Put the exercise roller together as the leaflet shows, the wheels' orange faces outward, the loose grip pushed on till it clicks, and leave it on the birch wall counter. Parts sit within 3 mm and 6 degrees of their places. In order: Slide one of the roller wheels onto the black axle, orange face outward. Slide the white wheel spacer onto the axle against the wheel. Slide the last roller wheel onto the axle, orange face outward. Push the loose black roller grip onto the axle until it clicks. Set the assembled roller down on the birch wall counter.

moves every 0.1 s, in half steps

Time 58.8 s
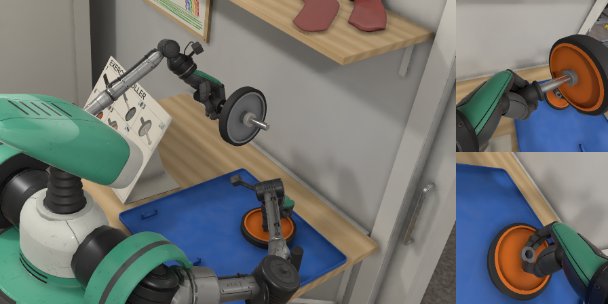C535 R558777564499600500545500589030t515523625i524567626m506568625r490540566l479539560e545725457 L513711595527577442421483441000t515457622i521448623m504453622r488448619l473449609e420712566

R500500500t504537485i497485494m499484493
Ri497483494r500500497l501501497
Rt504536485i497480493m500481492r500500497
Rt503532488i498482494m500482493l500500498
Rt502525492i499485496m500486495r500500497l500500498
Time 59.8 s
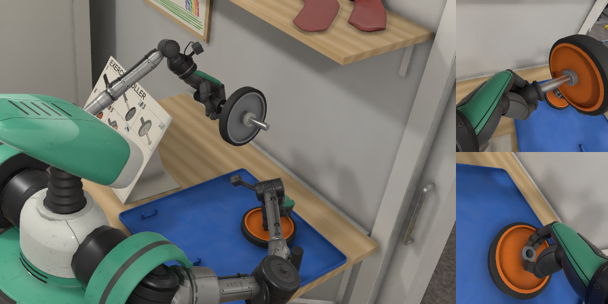C535 R558776564499600500545500589028t515525624i524567625m506568625r490540558l479541552e545725457 L514712595527577442421483441000t515457622i521448623m504453622r488448619l473449609e420712566

R502450493508498506500r500501499l500501499
R504432486515498511500e523482466
R504424478519496515500t503530489i497484495m499484494r500501499l500501499 L499496499
R508420469524496518500t503533487i497483494m499482493r500501499 Li499519490
R510424459528496523500t504536485i497481493m499481492r500502499
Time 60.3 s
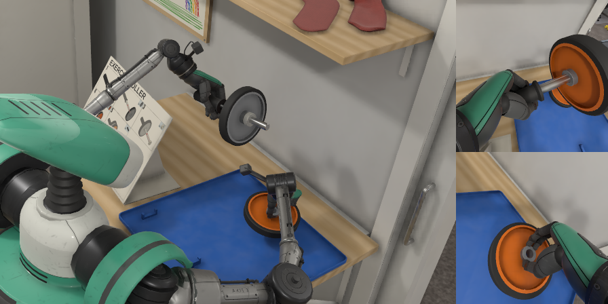C535 R558760561490599513543493590028t515525624i524567625m506568625r490542556l478542551e550722448 L513711595527577442421483441000t515457622i521448623m504453622r488448619l473449609e419711566

R510426451530496524500i497481494
R509430444531496526500
R509432441531494526500
R510438435531494526500
R508442434531494526500 L499498499
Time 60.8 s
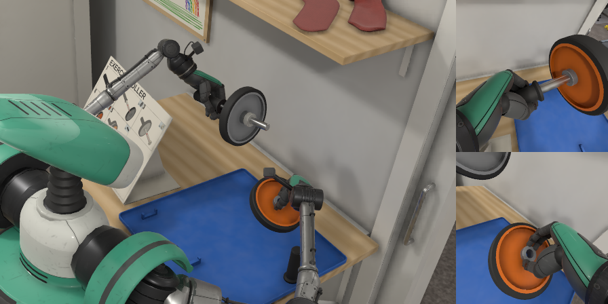C535 R560744550471589535542479588027t515525624i523568626m505568625r490543556l478542551e554723427 L514711595527577442421483441000t515457622i520448623m504453622r488448619l473449609e419711566

R507446432531496526500 L499500496
R505448434531496526500e494494417 L498504491
R504454435531494526500 L495510483
R501458438531494526500 L493520471
R498464440531494526500 L491530460
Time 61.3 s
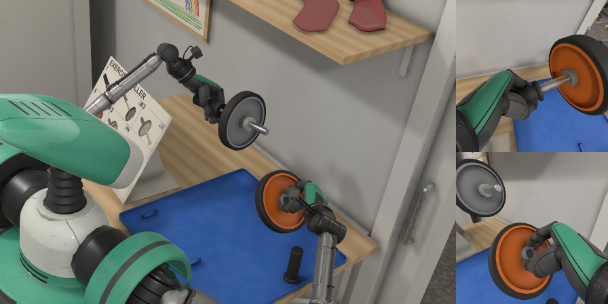C535 R560730533450566556545465582027t515525624i523568626m505568625r490543556l478542551e552723406 L513714592527577443421483440000t515457622i520448623m504453622r488448619l473449609e417715566

R493468447531494526500 L489540448
R490474455531494526500 L487548440
R487478464531496526500 L487554434
R482482473531496526500 L486556433
R475488484530494524500 L487552437
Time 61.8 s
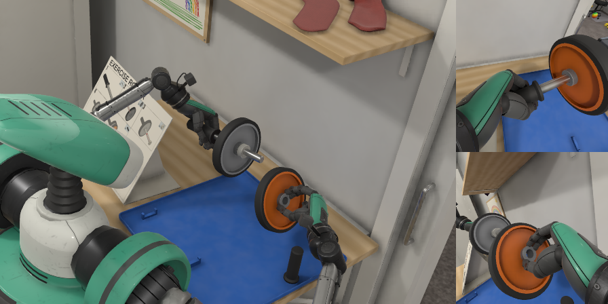C535 R557722523437538567551454573027t515525624i523567626m505568625r490543556l478542551e546731396 L510727577527577443421483440000t515457622i520448623m504453622r488448619l473449609e407727564

R469494498530494524500e456584517 L488546441e462526491
R464498511527496521500 L492538451
R460502522522498518500 L492528464500500500500
R468500521515498511500 L494518478
R481502512t503536486m500481493 L496508490
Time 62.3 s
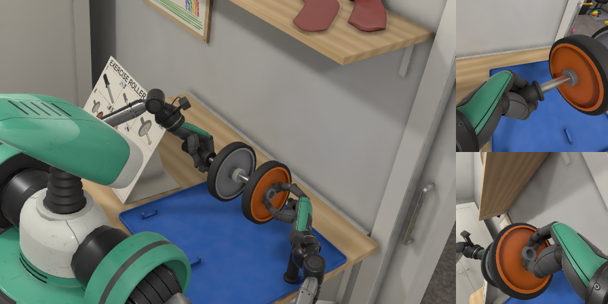C535 R548721526430513570556449565027t515525624i523567626m505568625r490543556l478542551e536747402 L508736566527577443422483440000t515457622i520448623m504453622r488448619l473449609e400732562

L499500496
hold
hold
R500498500
R497500503501500501500
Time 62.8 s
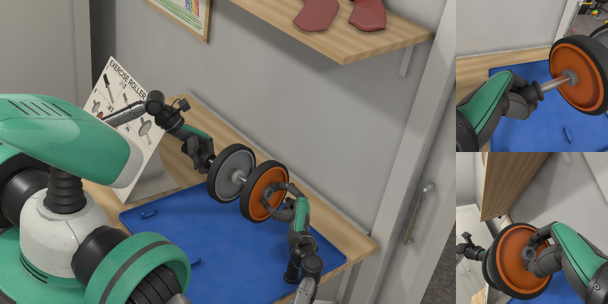C535 R548721526430512570556449565027t514525624i523567625m506568626r490543556l478542551e536748402 L508737565527577443421483440000t515457622i520448623m504453622r488448619l473449609e400732562

R494500505
R493502507
R493502507501502501500
R493502507
R493502507
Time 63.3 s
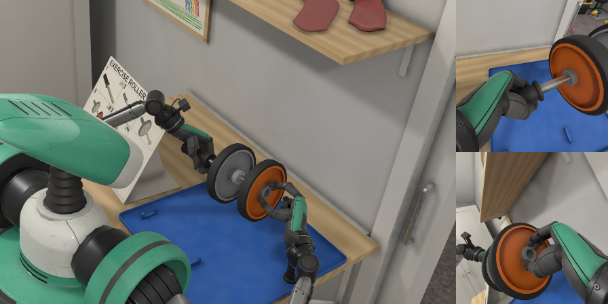C535 R546721528430510571558449564027t514525624i523567625m506568626r490543556l478542551e535749403 L508737565527577443421483440000t515457622i520448623m504453622r488448619l473449609e400732562

R493500507
R493502507
R493500507
R493498507
R493498507
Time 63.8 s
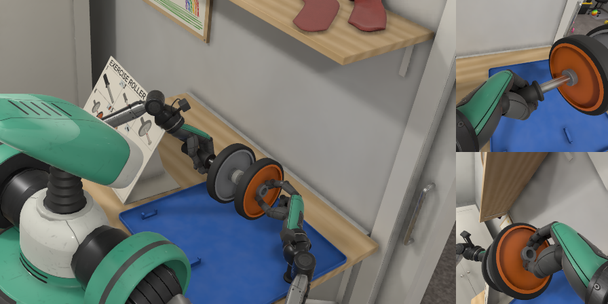C535 R545722530430511571558449564027t514525624i523567625m506568626r490543556l478542551e535750405 L508737565527577443421483440000t515457622i520448623m504453622r488448619l473449609e400732562

R491500508
R490500506
R491500505
R494498502
Lt504478490
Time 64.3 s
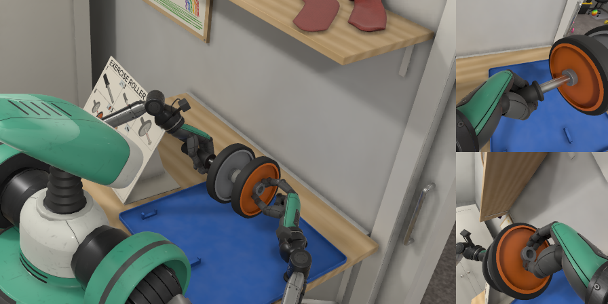C535 R543722531430510571558449564027t514525624i523567625m506568626r490543556l478542551e535750406 L508737565527577443421483440000t515457622i520448623m504453622r488448619l473449609e400732562

hold
hold
R494500505
R485500513
R473502527
R462504536t504528491i499486496m500485495e504504523
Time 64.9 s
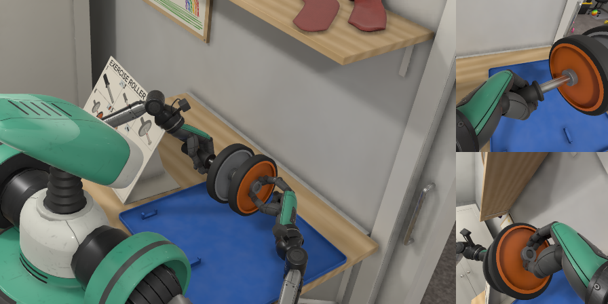C535 R540723534430510571558449564027t514525624i523567625m506568626r490543556l478542551e535751408 L508737565527577443421483440000t515457622i520448623m504453622r488448619l473449609e400732562

R455506545501502499500t501510498i500495499m500495499e507504529
R453506547t500499500i500501500m500501500e505506533
R455506543t500499500i499502500e502506533
R461504534499500499500t500501500i499500500e501504528
R478502520t500501500i500501500m500501500e500500516
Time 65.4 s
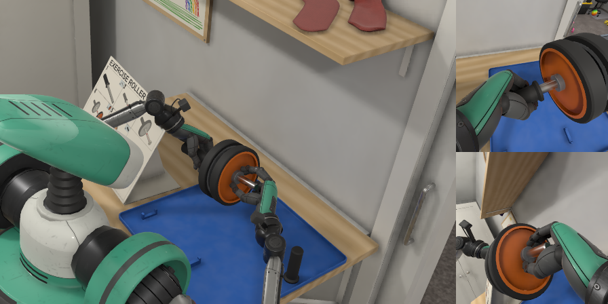C535 R530724545431511572558448563032t514522625i523569626m506570626r490543556l478542551e536752415 L508737565527577443421483440000t515457622i520449623m504453622r488448619l473449609e400732562

Rt501498500i500504500m500504500e500500506
R499500499t501492499i500510499m500510499r500499502l500500502
Rt502489499i500511500m500511499r500498506l501498505
Rt501493500i500507500m500506500r500498504l500498503
Rt500498500r500497504l501498505
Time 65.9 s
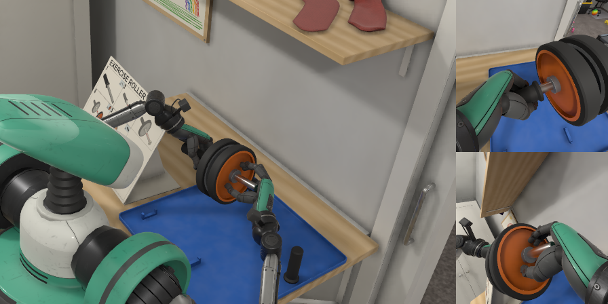C535 R529725546431511572557448563052t515513624i523579626m506580625r490541560l478540555e536753416 L508737565527577443421483440000t515457622i520448623m504453622r488448619l473449609e400732562

Rm500499500r500498503l500499504
Rt500501500r500499503
Rr500500502
Rr500500502l501500501
Rr500500502
hold
Rr500501501
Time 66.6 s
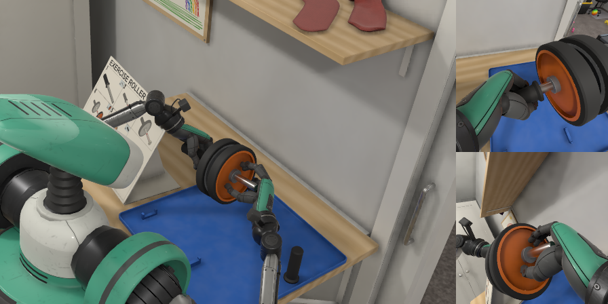C535 R529725546431511572557448563051t515514624i523580626m506579625r490539565l479539559e536752416 L508737565527578443421483440000t515457622i520448623m504453622r488448619l473449609e400732562

R505498493
R515496484
R530496468
R545494452
R561490436499500499500i500501500m500501500e503484452
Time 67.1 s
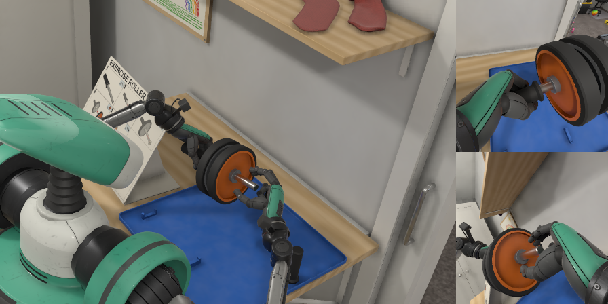C535 R536724539431512572557448563051t515514624i523580626m506579625r490540566l479539559e535752412 L508737565527577443421483440000t515457622i520448623m504453622r488448619l473449609e400732562

R571486426496500496500e512470444
R577480424489500491500e522452440
R575478425484498485500e530436441
R572476431479498479500
R566478439475498474500
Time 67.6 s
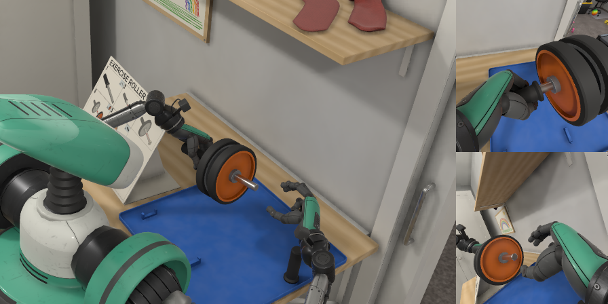C535 R554720521433529569551450570051t515514624i523580626m506580625r490540566l479539559e541739397 L508737565527577443421483440000t515457622i520448623m504453622r488448619l473449609e400732562

R558484451473498473500
R551492461473498473500
R543500470472498471500
R535506479472498471500
R529512488472500471500
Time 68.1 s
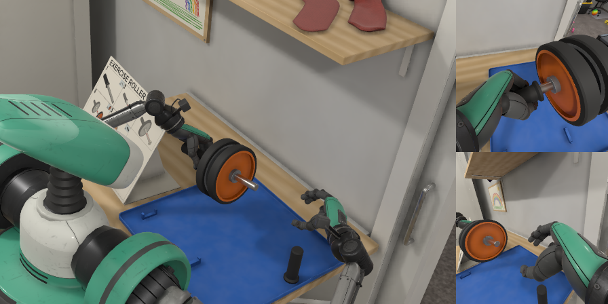C535 R566721512443559557538457582051t515514624i523580625m506580625r490540566l479539559e547723392 L508737565527578443421483440000t515457622i520448623m504453622r488448619l473449609e400732562

R524520494472500471500
R518524500470500473500
R514528507470498473500
R508532512472498471500
R505536514472498471500
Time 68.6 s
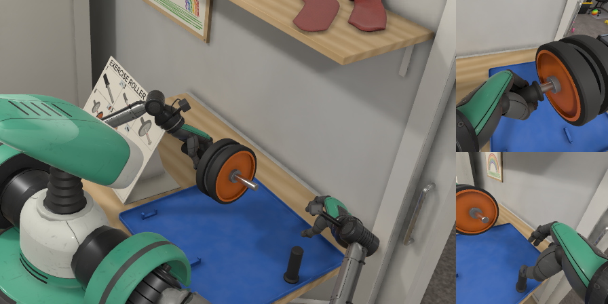C535 R571729513461583539529471591051t515514624i523580625m506580625r490540566l479539559e551719398 L508737565527578443421483440000t515457622i520448623m504453622r488448619l473449609e400732562

R500538518472500471500
R499540520472500471500
R494542521472500471500
R494542521472498471500
R492544521475498472500
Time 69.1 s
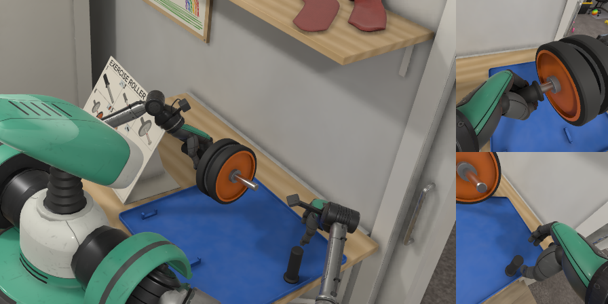C535 R572740517483597516523488597051t515514624i523580625m506580625r490540566l479539559e553720407 L508737565527578443421483440000t515457622i520448623m504453622r488448619l473449609e400732562

R492548521475498472500
R491550516477500475500
R492550515480500480500
R494538508488500487500
R497520503495500494500
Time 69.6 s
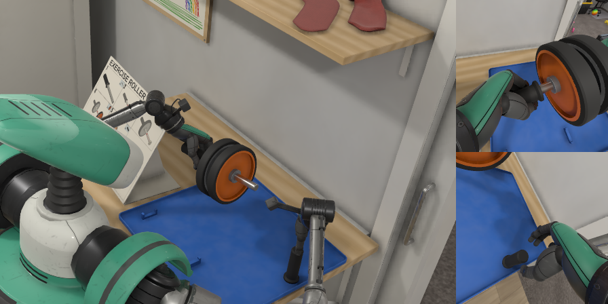C535 R571752520499600501521499598051t515514624i523580625m506580625r490540566l479539559e554723415 L508737565527578443421483440000t515457622i520448623m504453622r488448619l473449609e400732562

R499504499
hold
hold
R499506499t500502500i500497500m500497500e501494499
R499516499t500504500i500498500m500498500
R499530499499500499500t501512499i500494500m500494499r500500498l500500499
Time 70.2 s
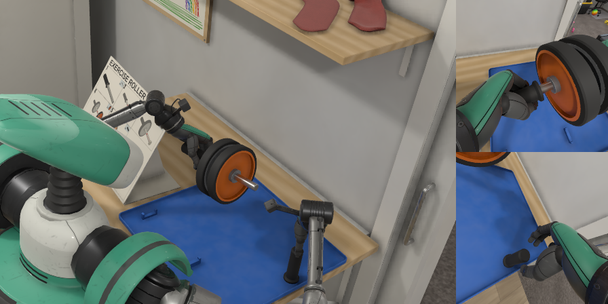C535 R571753520499600500521500598050t515515624i523579626m506579625r490540566l479539559e554722415 L508737565527577443421483440000t515457622i520448623m504453622r488448619l473449609e400732562

R499544499t500502500i500499500m500499500r499500500l500500501
R497558500t500498500r500500501
R499562499l500500501
R499560499
R499552499
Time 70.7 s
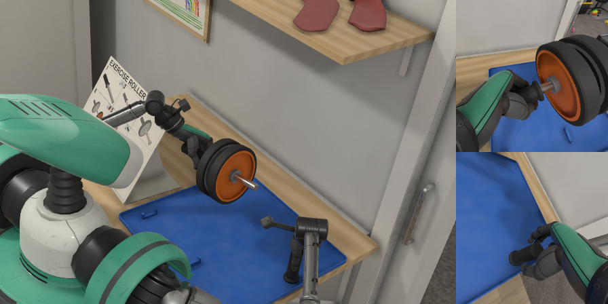C535 R571766520500600500521500598045t515517624i523577626m506577625r490540566l479539560e553726414 L508737565527578443421483440000t515457622i520448623m504453622r488448619l473449609e400732562

R499532499
hold
hold
Rt500503500i500497500m500497500
Rt500509500i500491500m500492500
Rt500512500i500488500m500488500
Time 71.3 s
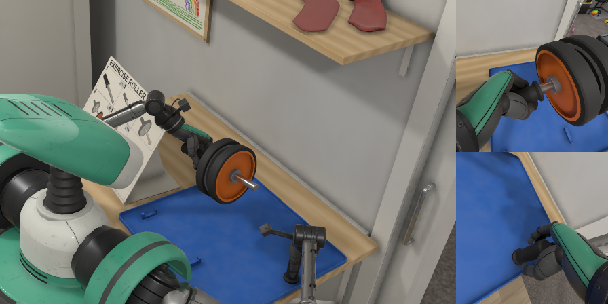C535 R571772520500600500522500598040t515519624i523574626m506574625r490540566l479539560e552728413 L508737565527578443421483440000t515457622i520448623m504453622r488448619l473449609e400732562

Rt500511500i500487500m500488500
Rt500510500m500489500
Rt500504499i500496499m500498499
Rt502519494i499491497m500493496r500500498l500500498
Rt504532487i498485494m500487492r500500497
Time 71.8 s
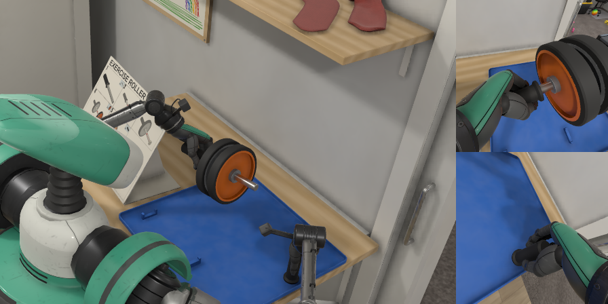C535 R571772520500600500522500598025t515526625i524566626m506565626r490540566l479539560e552728413 L508737565527578443421483440000t515457622i520448623m504453622r488448619l473449609e400732562

Rt504536485i497483493m499484492l501500497
Rt504535485i497480493m499482492r500500497
Rr500500497l501501497
hold
Rr500500497l500500498
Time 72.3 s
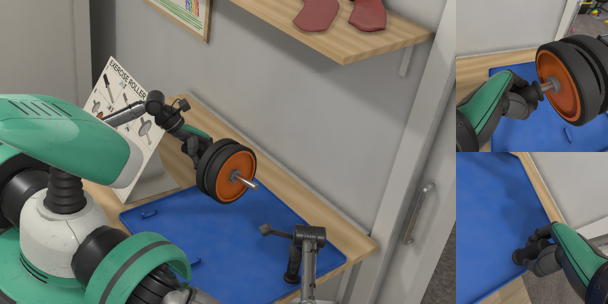C535 R571772520500600500522500598022t515528624i525565626m506565625r491540562l479540556e552728413 L508737565527578443421483440000t515457622i520448623m504453622r488448619l473449609e400732562

Rr500500497l500500498
R500494500
R500484500r499501497l500501498
R500466500503500503500
R500444497505500506500
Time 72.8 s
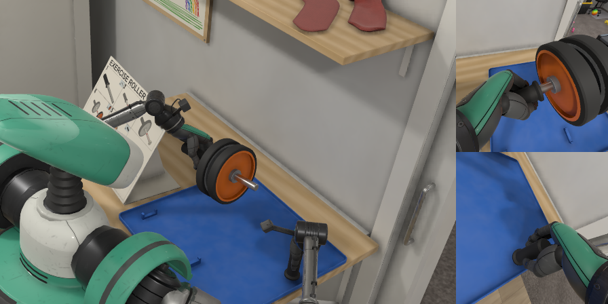C535 R571767520499600501522499598022t515528624i525565626m506565625r490541557l479541552e552727413 L508737565527577443421483440000t515457622i520448623m504453622r488448619l473449609e400732562

R502426493512500511500r500501499l500501499
R502412490517500517500
R502410487523500523500
R505412485527500527500r500502499l500500499
R504420483527500530500
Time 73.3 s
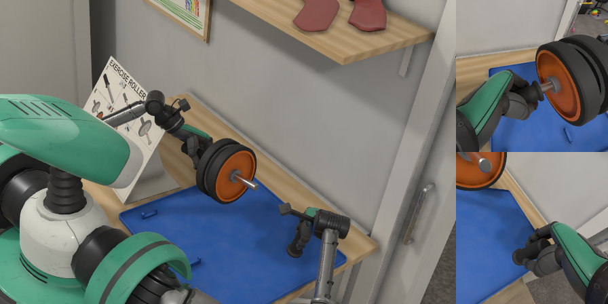C535 R571748518484597516522488597022t515528624i525565626m506565625r490542556l478542551e553722408 L508737565527577443421483440000t515457622i520448623m504453622r488448619l473449609e400732562

R504428483527502530500e496482466
R503436482528502529500
R501442480528502529500
R498450480529500530500
R497456481529500530500
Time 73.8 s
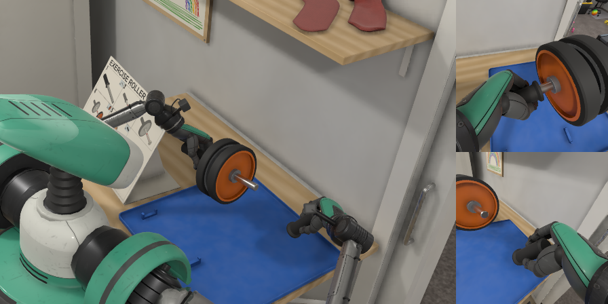C535 R570731514459582541529470591022t515528624i525565626m506565625r490543556l478541551e551719399 L508737565527577443421483440000t515457622i520448623m504453622r488448619l473449609e400732562

R495464483528500529500
R492468485528500529500
R489476488528500529500i496479492
R485480492528502529500
R480486496528502529500
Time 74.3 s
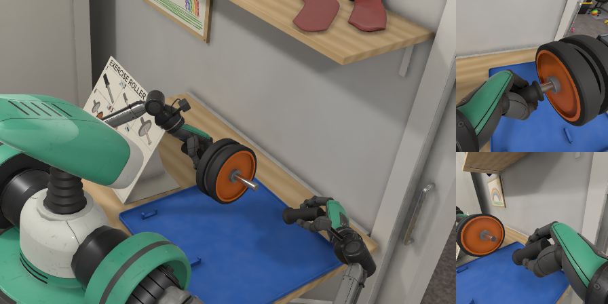C535 R567723512442557558539457581022t515528624i525565626m506565625r490543556l478541551e548722393 L508737565527577443421483440000t515457622i520448623m504453622r488448619l473449609e400732562

R477490501529500530500
R474494507529500530500e474564507
R472498511528500529500e468578518
R468502518525500528500e460588527
R462504526527500527500
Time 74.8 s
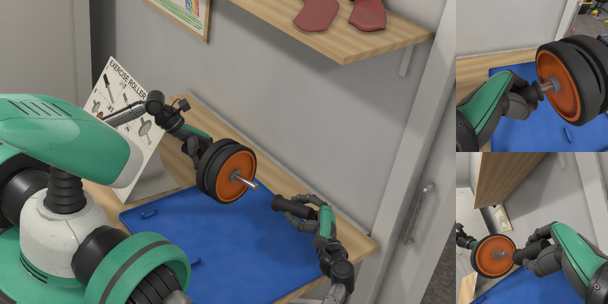C535 R560721516432526568551450570022t515528624i525565625m506565625r490543556l478541551e541738395 L508737565527578443421483440000t515457622i520448623m504453622r488448619l473449609e400732562

R455504534524500524500
R454506538520500520500
R463504530512500513500
R479502516
hold
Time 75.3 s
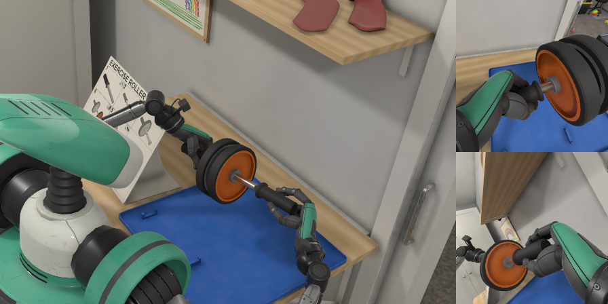C535 R552721522430509570558449564022t515528624i525565625m506565625r490543556l478541551e533751402 L508737565527577443421483440000t515457622i520448623m504453622r488448619l473449609e400732562

hold
hold
hold
R497500500
R496500504
R494502505
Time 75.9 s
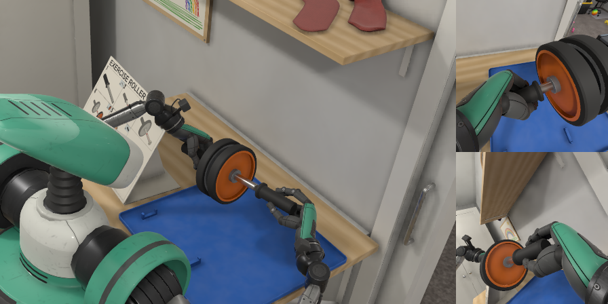C535 R551722523430509570558449564022t515528624i525565625m506565625r490543556l478541551e533751402 L508737565527578443421483440000t515457622i520448623m504453622r488448619l473449609e400732562

R493502507
R493502507
R493500507
R493500507
R493500507
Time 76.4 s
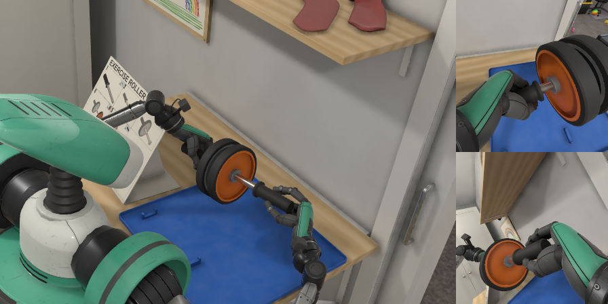C535 R550722525430509570558449564022t515528624i525565625m506565625r490543556l478541551e533751403 L508737565527578443421483440000t515457622i520448623m504453622r488448619l473449609e400732562

R493500507 Lt504479491i499519490
R491500505
R490500506
R491500508
R491500508
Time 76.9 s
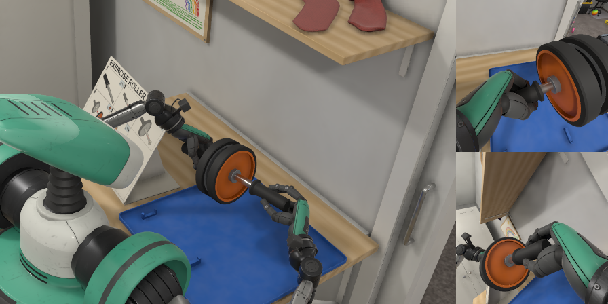C535 R548723526430509570558449564022t515528624i525565625m506565625r490543556l478541551e533752404 L508737565527578443422483440000t515457622i521449623m504453622r488448619l473449609e400732562

R493500507
R493500504
hold
Rt505535485i495478492m500483493
hold
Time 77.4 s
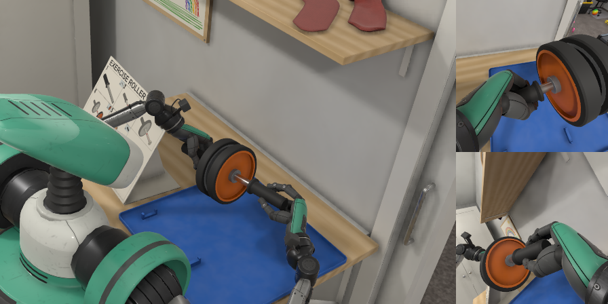C535 R547723528430509570558449564022t516528624i525565626m506565625r490543556l478541551e533752405 L508737565527578443422483440000t515457622i521449623m504453622r488448619l473449609e400732562

hold
R493500507
R485500513
R474500525
R465502533e503504519
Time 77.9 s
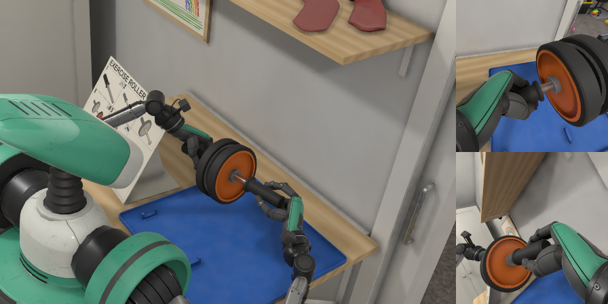C535 R545723529430509570558449564023t517528624i523566626m506565625r490543556l478541551e533753407 L508737565527578443422483440000t515457622i521449623m504453622r488448619l473449609e400732562

R456504541e503506524
R455506543t501535485i498478492m499484493e501508528
R458504540e501508528
R465504533e500504524
R478502520e500502516
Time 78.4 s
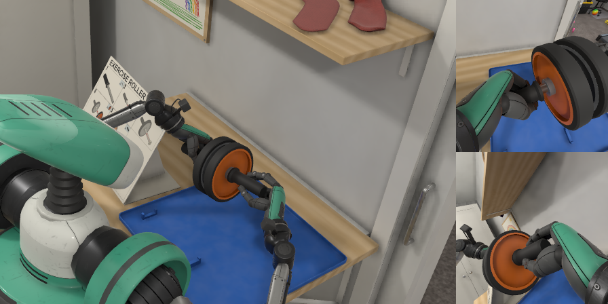C535 R534725540430509570558449564023t516528624i524566626m506565625r490543556l478541551e533755413 L508737565527578443422483440000t515457622i521449623m504453622r488448619l473449609e400732562

Re500500506
hold
hold
R500498500
R497500503 Lt505478490
R494500505
